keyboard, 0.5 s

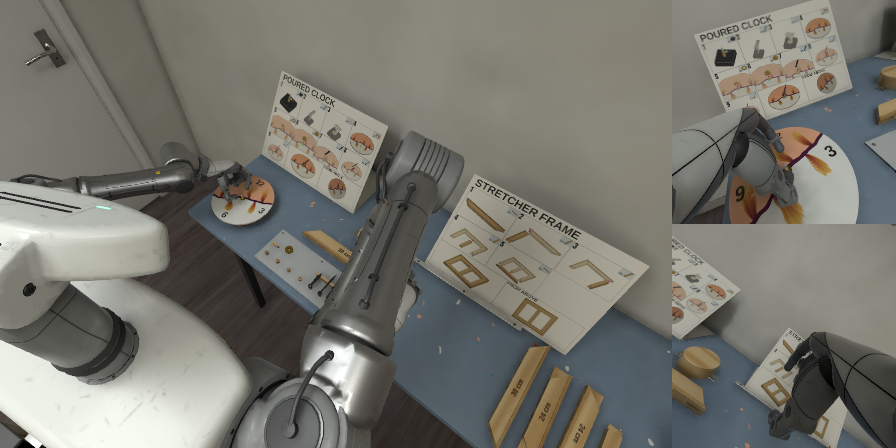R 144 812 367, 32 85 41, 50 -53 69, 41, tips 12 11 130, 16 90 132, 6 47 80, -11 44 72. L -302 938 764, 27 94 -21, -63 1 -78, 17, tips 16 -27 123, 17 -75 124, 7 -47 80, -11 -44 71. Base. Camera 1004, 0 82 57, 100 1 0

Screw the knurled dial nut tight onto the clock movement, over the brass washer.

R> x1 L> d30 r7 s40 q13 j5 z2
